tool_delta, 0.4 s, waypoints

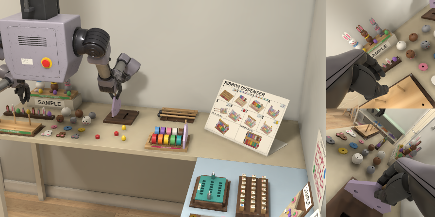R -280 914 2255, -2 100 1, -98 -3 17, 4, tips 14 37 124, 21 56 126, 5 56 125, -11 40 60, -27 38 55. L -759 874 2106, 0 100 0, -21 0 -98, 20, tips 15 -30 125, 22 -65 126, 5 -64 125, -11 -40 67, -27 -37 59. Base. Camera 1849, 0 40 92, 100 0 0

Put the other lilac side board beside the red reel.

R549419473500501498496t505533483i498480491m500485492r500501497l500500498 L501501500500500500501t500500500i500501500m500500500r500499500l500500500 B500500500
